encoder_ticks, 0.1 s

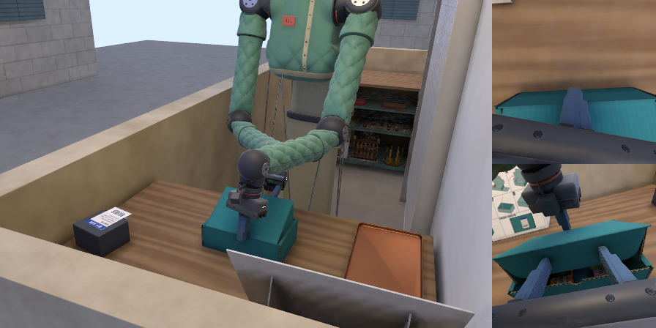R joints 19 0 -49 85 -43 -50 61, 802 184 120, 93 10 -35, 11 -99 1, 74. L joints 35 4 -9 64 9 -85 -2, 963 219 81, 22 -3 -98, -15 -99 0, 0. Torso joints 944. Base. Camera 1795 709 709, -80 -46 -39, -51 86 2
2262,2044,1491,3011,1563,1476,2746,74,2451,2094,1944,2773,2150,1078,2022,0,944,0,0,2048

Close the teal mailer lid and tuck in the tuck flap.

2260,2043,1490,2995,1555,1485,2759,74,2450,2094,1944,2772,2151,1075,2021,0,944,0,0,2048
